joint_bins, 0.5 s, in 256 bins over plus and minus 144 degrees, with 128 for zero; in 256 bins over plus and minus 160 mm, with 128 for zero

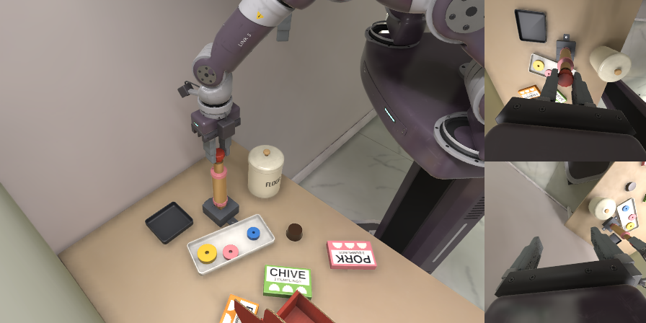R joints 12 -5 24 119 0 42 -12, 333 -246 406, 0 0 -100, 0 100 0, 94. L joints -20 45 22 75 0 38 146, 500 28 236, 0 0 -100, -82 -58 0, 29. Torso joints 736. Base. Camera 488 588 783, -5 -69 -72, -100 6 1

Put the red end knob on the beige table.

128 128 128 128 128 128 128 255 128 127 128 128 128 128 144 57 128 128 128 128
